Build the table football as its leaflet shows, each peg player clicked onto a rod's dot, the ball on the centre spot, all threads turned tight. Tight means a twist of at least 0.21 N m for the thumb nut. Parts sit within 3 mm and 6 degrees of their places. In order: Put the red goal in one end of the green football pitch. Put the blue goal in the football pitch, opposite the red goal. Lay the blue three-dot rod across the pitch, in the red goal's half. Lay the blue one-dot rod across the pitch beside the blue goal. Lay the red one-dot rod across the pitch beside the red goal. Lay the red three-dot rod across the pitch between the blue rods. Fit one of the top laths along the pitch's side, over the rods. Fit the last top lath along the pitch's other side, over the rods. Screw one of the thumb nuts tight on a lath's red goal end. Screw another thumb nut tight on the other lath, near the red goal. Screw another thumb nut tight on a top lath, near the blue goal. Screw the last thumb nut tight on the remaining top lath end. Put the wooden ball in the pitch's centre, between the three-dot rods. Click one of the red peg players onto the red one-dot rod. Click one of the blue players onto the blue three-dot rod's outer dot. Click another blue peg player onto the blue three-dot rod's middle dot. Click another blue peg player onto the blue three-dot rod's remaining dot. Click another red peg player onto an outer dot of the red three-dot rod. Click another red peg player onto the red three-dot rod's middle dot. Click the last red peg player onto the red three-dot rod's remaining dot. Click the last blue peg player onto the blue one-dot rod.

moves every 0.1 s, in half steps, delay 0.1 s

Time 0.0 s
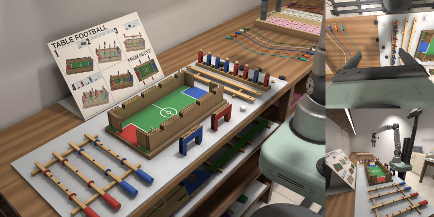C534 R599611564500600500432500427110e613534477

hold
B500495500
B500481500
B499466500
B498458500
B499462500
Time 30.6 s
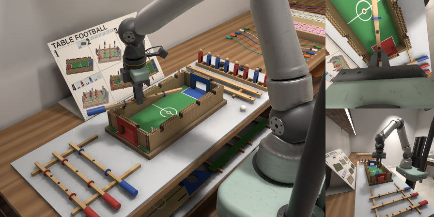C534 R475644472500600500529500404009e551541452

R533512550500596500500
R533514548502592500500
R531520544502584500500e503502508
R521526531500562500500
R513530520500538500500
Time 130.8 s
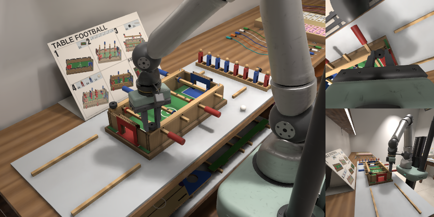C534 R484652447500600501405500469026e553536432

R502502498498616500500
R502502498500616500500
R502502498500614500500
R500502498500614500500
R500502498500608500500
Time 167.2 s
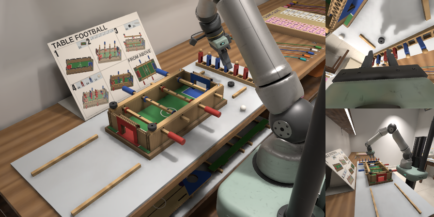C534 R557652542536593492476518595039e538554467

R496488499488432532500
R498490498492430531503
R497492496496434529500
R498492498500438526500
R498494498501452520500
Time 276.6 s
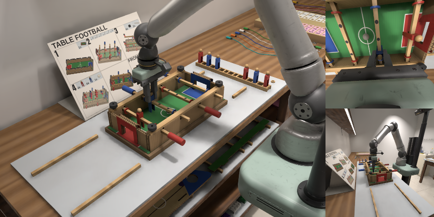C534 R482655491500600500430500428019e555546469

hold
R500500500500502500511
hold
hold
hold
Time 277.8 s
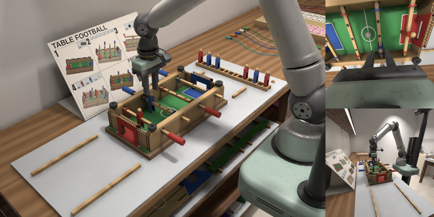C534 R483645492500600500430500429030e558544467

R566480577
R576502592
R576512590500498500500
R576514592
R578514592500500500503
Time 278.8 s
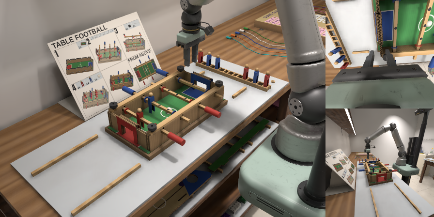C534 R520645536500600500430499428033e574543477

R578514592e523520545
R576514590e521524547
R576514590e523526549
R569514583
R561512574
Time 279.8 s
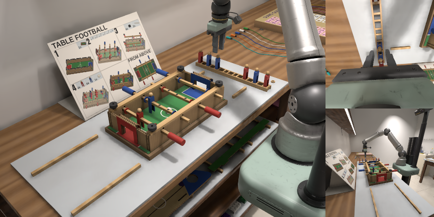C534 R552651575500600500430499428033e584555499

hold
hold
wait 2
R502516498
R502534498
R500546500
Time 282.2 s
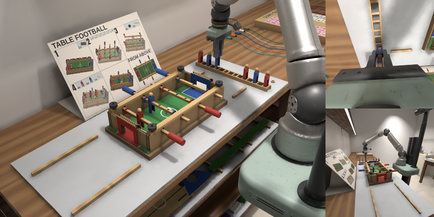C534 R552654573500600500430500429019e583555498

R452418434
R439444414
R433468403
R429488399
R429498399
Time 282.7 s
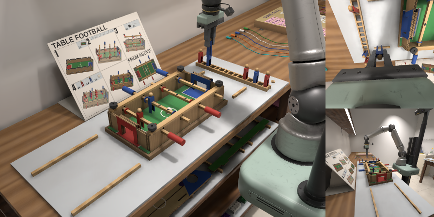C534 R540636557500600500430500429019e581543481

R428502397
R428502397
R427502397
R427502397
R428502397
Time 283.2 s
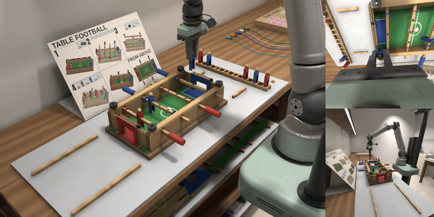C534 R518636526500600500430500429019e577538468

R428502397
R429502399e484500484
R429502399e480502489
R432506405e475504492
R439512416
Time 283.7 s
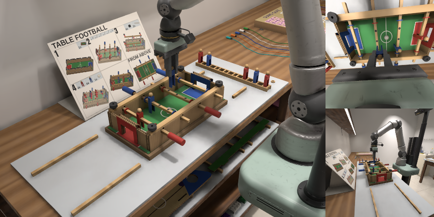C534 R499636498500600500430500429019e572538461

R459522443
R480528471
R492520489
hold
hold
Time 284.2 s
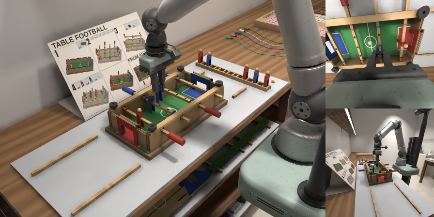C534 R489641484500600500430500429019e566539461

hold
hold
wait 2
R500520500
R500540500
R500552500
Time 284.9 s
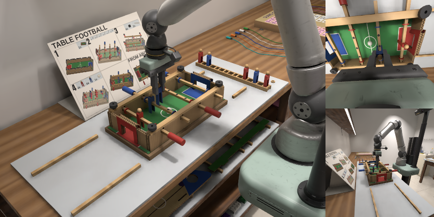C534 R489644484500600500430500429019e565540462

R502552500
R500544500
R500534498
R500526500
R500520500
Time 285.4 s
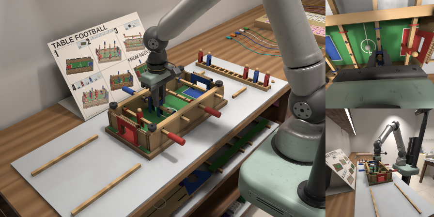C534 R489655484500600500430500428019e560543466

R500518500
R500516500
R500504500
R500494500
R500492500
hold
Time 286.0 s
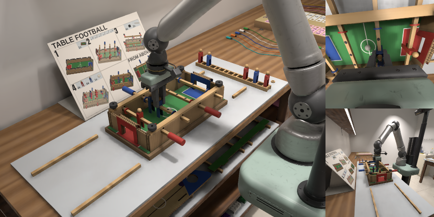C534 R489656484500600500430500428019e560543466

hold
hold
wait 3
R500504500
R500506500
R500506500
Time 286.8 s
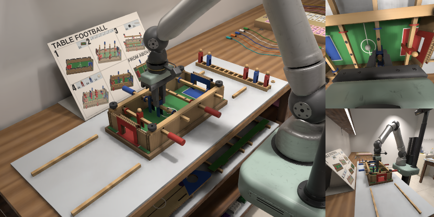C534 R489656484500600500430500428019e560543466

R500502500500500500511
hold
hold
hold
R500480500
R502458502
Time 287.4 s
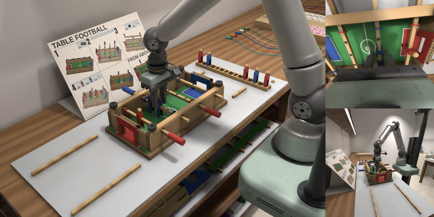C534 R489656484500600500430500428030e560543466

R511432506
R524422515
R557446532
R588482552
R602504562
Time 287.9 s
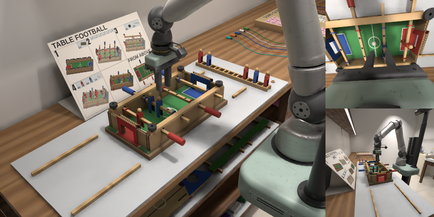C534 R496641488500600500430500428030e570538460

R604512562
R604514562
R606514563502500498503
R606512561
R604512562500500500500
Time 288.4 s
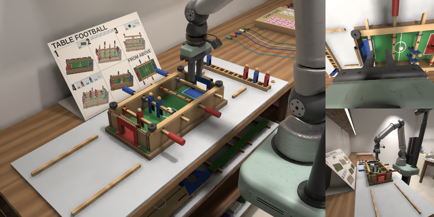C534 R524643505500600500430500428032e581534455

R604514564
R604516564
R604514562
R604512562
R604512562
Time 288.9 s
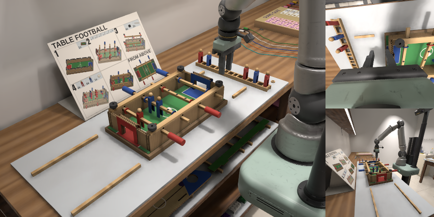C534 R553647522499600500430499428033e587534457

R604514562
R597514557
R586510550e524510537
R564508539
R544506526
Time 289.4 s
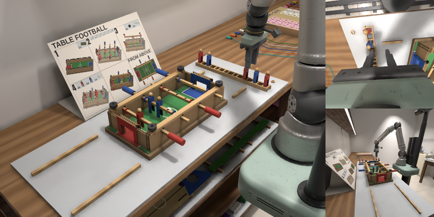C534 R580650538499600500430499428033e592537467

R520502513
hold
hold
hold
hold
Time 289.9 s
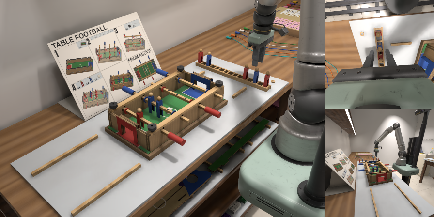C534 R586651542500600500430500428033e593538470

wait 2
R500516500
R500534498
R502546500500502500500
R502548500
R500540500
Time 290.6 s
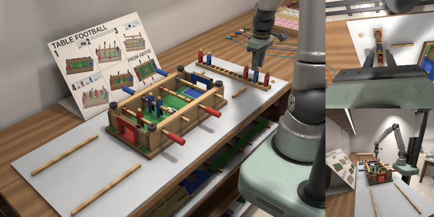C534 R586657542500600500430500429033e593539474

R500526498
R500512500
hold
hold
R500500500500500500467
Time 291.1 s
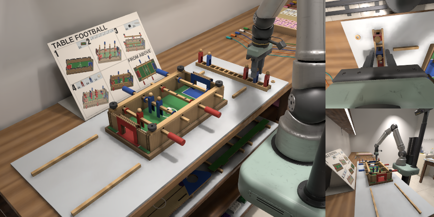C534 R586664541500600500430500429033e593541478

hold
hold
hold
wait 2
R500480500
R498458498
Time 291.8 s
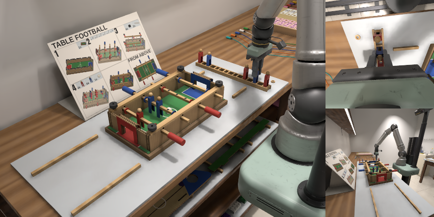C534 R586664541500600500430500429019e593541478

R493432495
R487412492
R473400480
R457402470
R439420456
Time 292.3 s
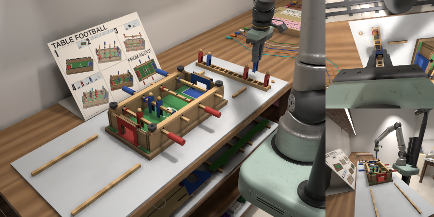C534 R584647540500600500430500429019e593536464

R421444445
R410472436
R405492431
R405504431
R405508431
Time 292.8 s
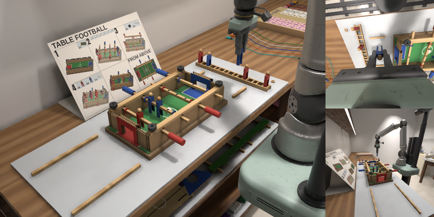C534 R561631524500600500429500429019e590533447

R403508431
R403508431
R403510431500498500500
R403510431
R403508433
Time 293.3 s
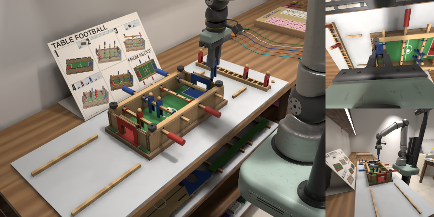C534 R538633506500600500430500429019e588532444

R405508433
R405510431
R405510431
R412514438
R424518446e461514538
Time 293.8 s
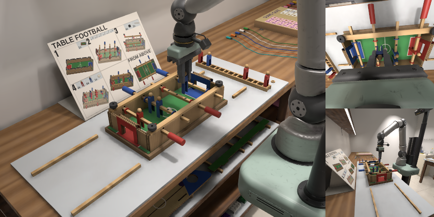C534 R509636486501600501430501429019e580534451

R448524465
R475528483
R491520491
hold
hold
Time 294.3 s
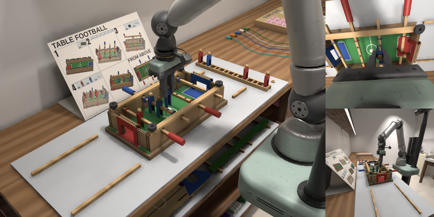C534 R497641477500600500430501428019e572537458

hold
hold
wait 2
R500518500
R500540500
R498552500
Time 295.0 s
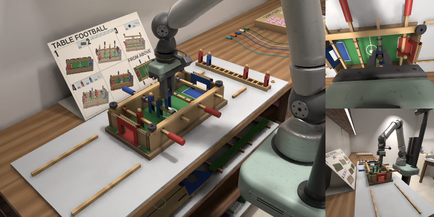C534 R497644477500600500430500429019e571537458

R500552500
R502544500
R500534500
R500526500
R500520500
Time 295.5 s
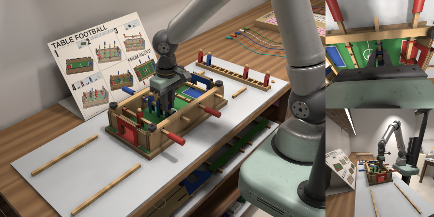C534 R497656477500600500430501428019e566540464

R500518500
R500516500498500500500
R500504500
R500494500
R500492500
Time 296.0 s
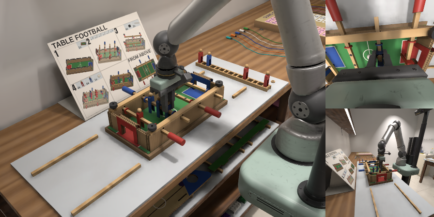C534 R497656477500600500430500428019e566540464

hold
hold
R500498500
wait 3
R500504500
R500508500
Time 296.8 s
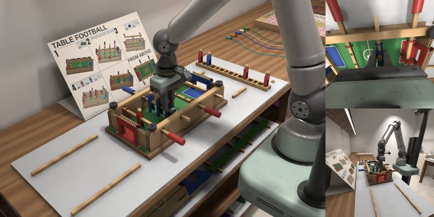C534 R497655477500600500430500428019e566540463

hold
R500502500500500500511
hold
hold
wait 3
R500480500
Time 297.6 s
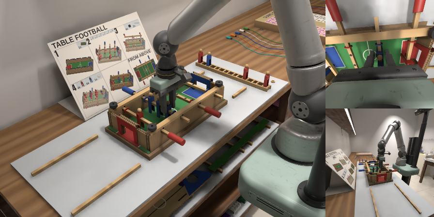C534 R497656477500600500430500428030e566540464

R500456500
R500426502
R507412507
R537428533
R569458561
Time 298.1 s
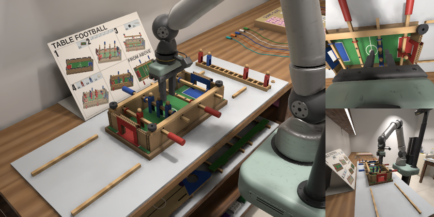C534 R497642478500600500430500428030e572537457

R586488578
R590510580
R591518582
R591518582502500498503
R591520582
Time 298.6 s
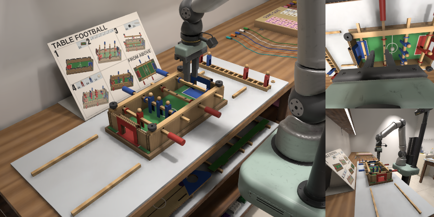C534 R519639497499600499430499428030e583534452

R591520582
R590520580500500500500
R590518580
R591518582
R591518582
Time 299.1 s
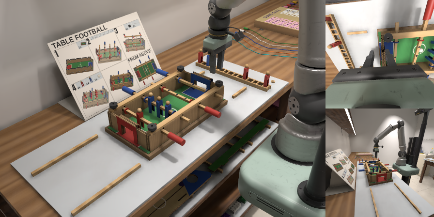C534 R544644520500600500430499428033e586535458

R591520582e522512551
R588520580
R584518575
R574516566
R556512551
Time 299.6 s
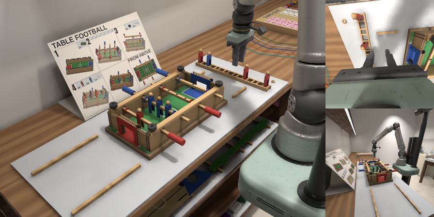C534 R568649542500600500430499428033e591538472

R537508535
R518502516
hold
R500500500
hold
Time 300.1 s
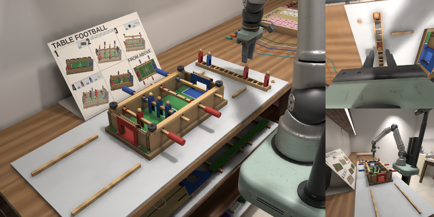C534 R578651550500600500430500428033e594541477

hold
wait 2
R500516500
R500534500
R502546500
R502546500
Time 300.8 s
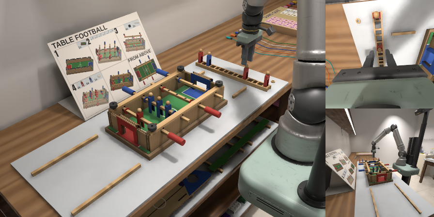C534 R578654550500600500430500428033e593542479

R500540500
R500526500
R500512498
hold
hold
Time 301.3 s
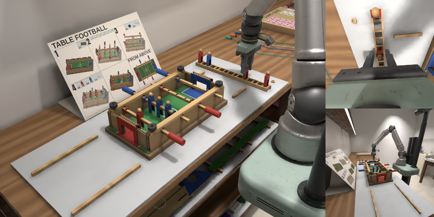C534 R578663550500600500430500428033e593544484

R500500502500500500467
hold
R500500500
hold
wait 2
R500480500
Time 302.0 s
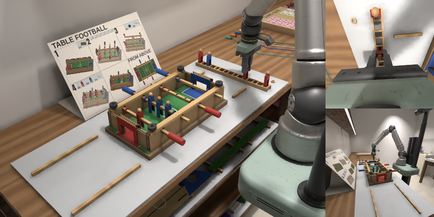C534 R578663550500600500430500428019e593544484

R498458498
R489432494
R478414489
R456408476
R436416465
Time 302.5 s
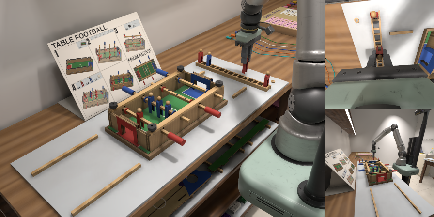C534 R575650549500600500430500428019e593540476

R415440456
R404464449
R397486446
R395498443
R393502443
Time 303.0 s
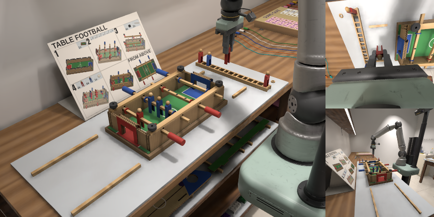C534 R552635536500600500430500428019e588536463

R393502445
R393502445
R395502445
R395502443
R397504444e468512519
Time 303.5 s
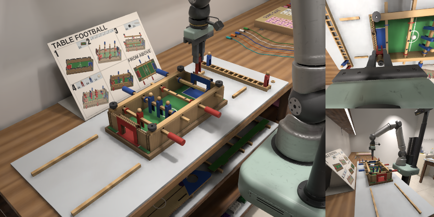C534 R523636520500600500430500428019e580537463

R404508449e465514523
R417514457e463514522
R443522470
R469528484
R487518494
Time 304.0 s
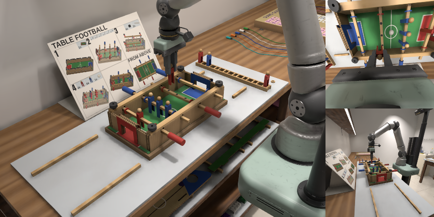C534 R500639508501600500430500428019e570540469

hold
hold
R502500500500502500500
hold
R500500500
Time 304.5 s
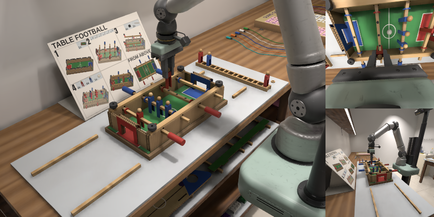C534 R498641507500600500430500429019e569541470

hold
hold
R500506500
R498512500
R498526500
R500538500
